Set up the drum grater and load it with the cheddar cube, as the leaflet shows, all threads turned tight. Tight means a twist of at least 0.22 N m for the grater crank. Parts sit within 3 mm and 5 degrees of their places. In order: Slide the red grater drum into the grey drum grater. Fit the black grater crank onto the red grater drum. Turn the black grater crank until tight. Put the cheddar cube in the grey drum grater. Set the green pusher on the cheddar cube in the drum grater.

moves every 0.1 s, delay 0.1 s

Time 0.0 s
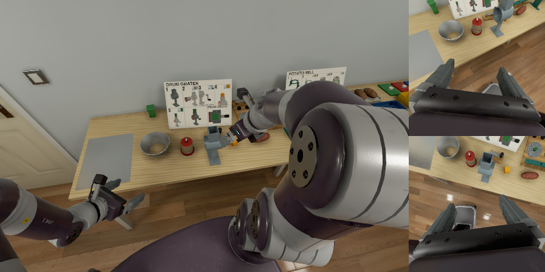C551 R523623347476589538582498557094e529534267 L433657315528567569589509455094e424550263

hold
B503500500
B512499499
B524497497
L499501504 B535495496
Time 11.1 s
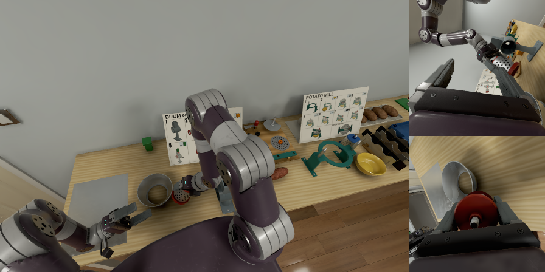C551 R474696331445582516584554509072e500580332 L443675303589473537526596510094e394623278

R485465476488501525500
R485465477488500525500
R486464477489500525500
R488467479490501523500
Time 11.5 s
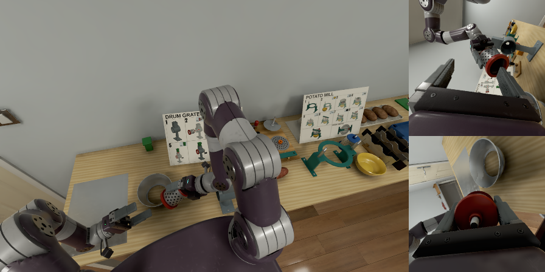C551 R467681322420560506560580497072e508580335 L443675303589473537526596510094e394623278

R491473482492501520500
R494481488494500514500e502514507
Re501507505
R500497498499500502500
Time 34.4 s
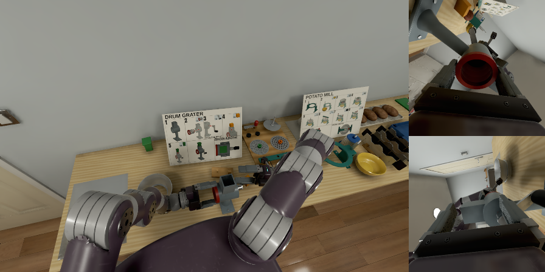C551 R533686341400499499499600500094e582620331 L512697328597500523488413549082e451633290

R504515479
R504508474
R505500473500500499500
R505493474
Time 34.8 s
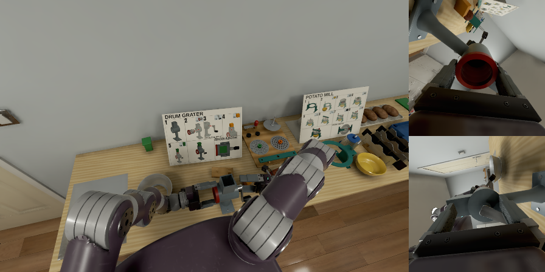C551 R535693333400499500499600500094e586626326 L512697328597500523488413549082e451633290

R505485478
R504479482
R502476489
R500474496
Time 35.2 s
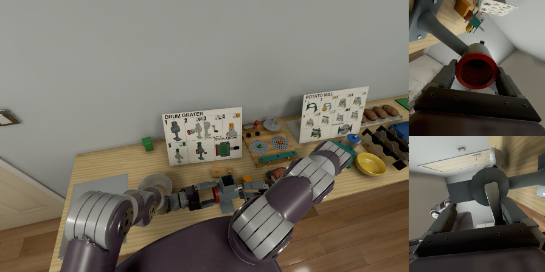C551 R537688325400500500500600500094e591620321 L512697328597500524488413549082e451633290

R498473504
R497476511
R496482517
R495488521
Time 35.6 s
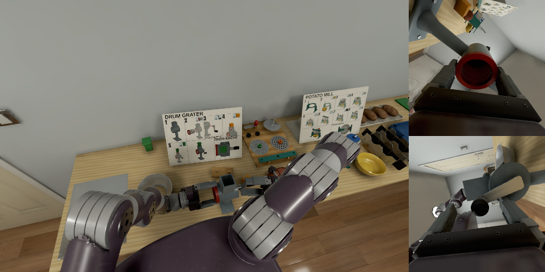C551 R536678326400500500500600500094e590609323 L512697328597500524488413549082e451633290

R494496524
R494504524
R495512520
R496516516
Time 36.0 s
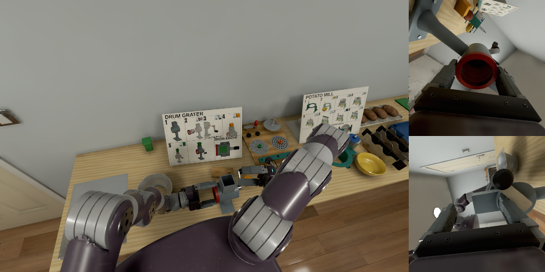C551 R534676337400500499500600500094e585608329 L512697328597500524488413549082e451633290

R497516510
R498514504
R499513500
R499513498
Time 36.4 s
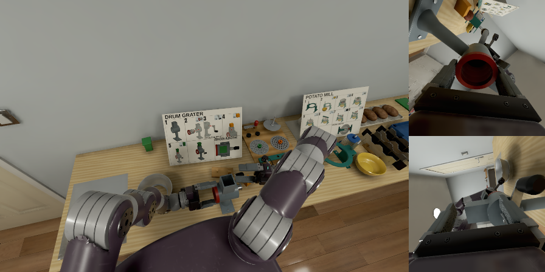C551 R533683342400499499499600500093e582616332 L512697328597500523489413549082e451633290

R500515496
R500516494
R500513495
L500502497502500501504
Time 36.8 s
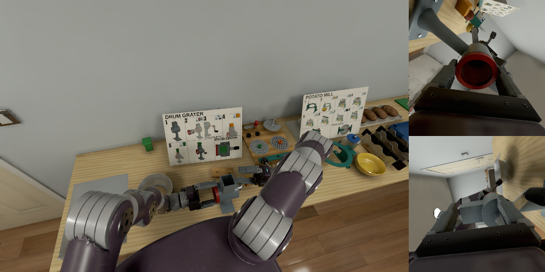C551 R534686342400498500498600500085e583620332 L513698328597500523488414550083e451633291

R499509495 L500501496502500501504
L500500496501501501504
hold
hold
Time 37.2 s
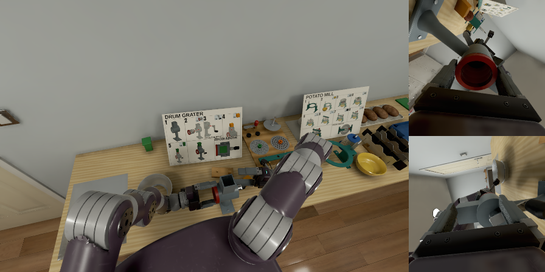C551 R533689341400499500499600500093e582622330 L512697328597500524488414549082e451633290

hold
R500502495
R501505493
hold
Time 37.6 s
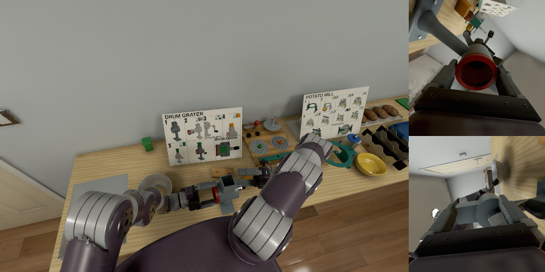C551 R533690340400499500499600501092e583622330 L512698328597500524488414550082e451633289

hold
hold
R507500498 L500501495491500498500
R517498503 L500501495481500496500
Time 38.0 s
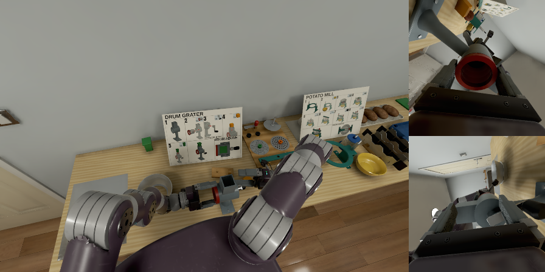C551 R534690340400499501499600502093e583623329 L512698327597500524488415552082e451633289

R532498508 L500501495476501495500
R540498510 L500501496476501495500
R537499508 L500500496484501497500
R527499505 L499500496493501499500
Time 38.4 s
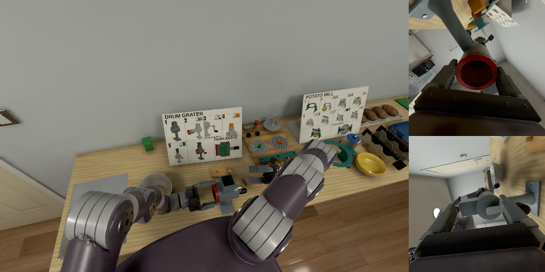C551 R548690345400500500500600500094e586626327 L512698328597500524482437575082e451633292

R513499502
R503499499
hold
hold
hold
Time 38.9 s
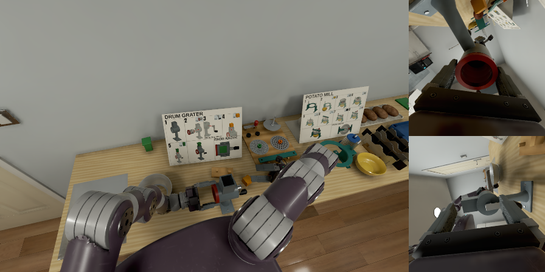C551 R553690346400500500500600500094e588629325 L512698328597501524482439577082e451632292

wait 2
R498498499
hold
R499499498
hold
R500499498500500500460 L499500497500500500512
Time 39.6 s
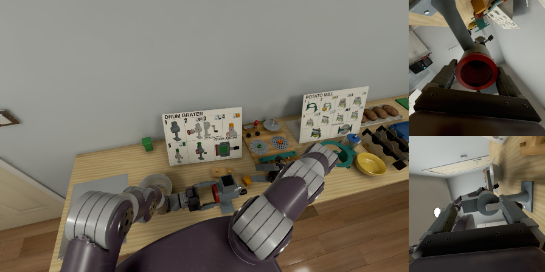C551 R553690346400500500500600500094e587629325 L512698328597501524482439577082e451632292

R500499499500500500460
R499499499500500500472
L499500498
R499499500501500499500
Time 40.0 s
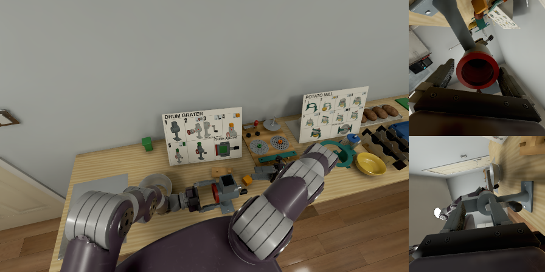C551 R553690346400500500500600500052e587629325 L512698328597501524482439577094e451633292

R500497509506497496500 L496499498
R500496520512494492500 L490499496
R497495531518492487500 L483499495
R492495538522490484500 L477499495499499500500
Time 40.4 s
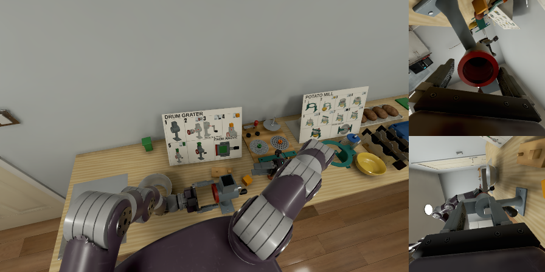C551 R553689352401508494508599512052e585627328 L509698327597501524482439577094e449632292

R485496539524489483500 L472498496494493499500
R479499535524489482500 L468498498488486498500
R472503529525489482500 L462497502479478496500
R465506523525489482500 L457496504471471493500
